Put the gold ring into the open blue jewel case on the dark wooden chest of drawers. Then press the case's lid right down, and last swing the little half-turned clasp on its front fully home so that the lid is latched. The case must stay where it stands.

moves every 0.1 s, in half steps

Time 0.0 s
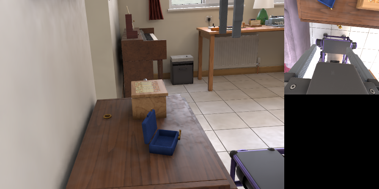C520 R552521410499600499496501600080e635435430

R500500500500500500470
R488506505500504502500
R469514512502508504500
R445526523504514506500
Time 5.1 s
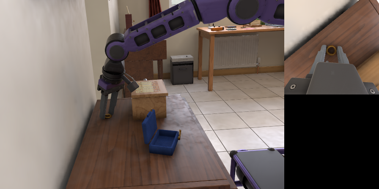C520 R464588449474594523566500575029e565504429

R500474498
R504448494
R506422492500500500491
R508410490
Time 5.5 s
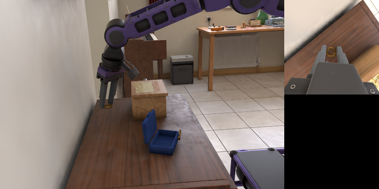C520 R465576448474594523566500575027e567498429

R513404485
R519406477
R532414464500496500504
R545426450500492500500
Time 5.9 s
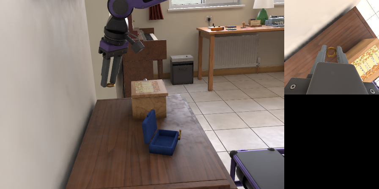C520 R471557442473594522565500576027e573483426

R558448431500484498500
R566472421500478498500
R572488415500476498500
R574494412498476498500
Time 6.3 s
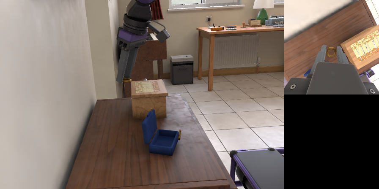C520 R485551425471594518552500585027e586466419

R572502412498476498500
R570508413500476500500
R566522421500476500500
R560534429500478498500
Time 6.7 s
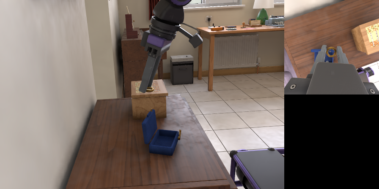C520 R500554408468594512536500593027e597456413

R549548444
R540558454500496500500
R530568467
R521570475
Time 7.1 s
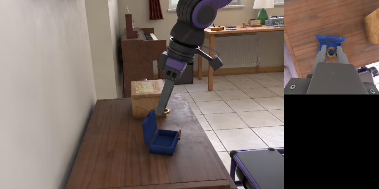C520 R508567398468594511533500595027e599456408

R513564483
R508548490
R504526496
hold
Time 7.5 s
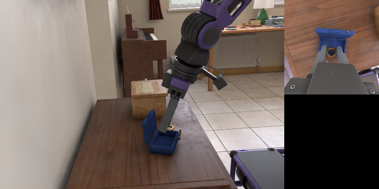C520 R510575397467594511533500594027e597460404

hold
hold
R494518506500498500500
R487538511500496500500
R490548509
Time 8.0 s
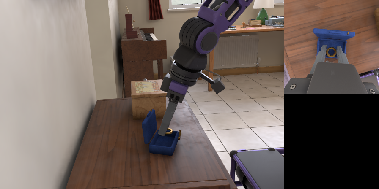C520 R509580398468594511531500595027e594462404

R496540502
R498532500
R500520502
R500508502
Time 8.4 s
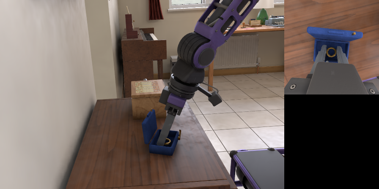C520 R508586398467594511531500595027e591466403

R500502500
hold
hold
R500500500500500500511
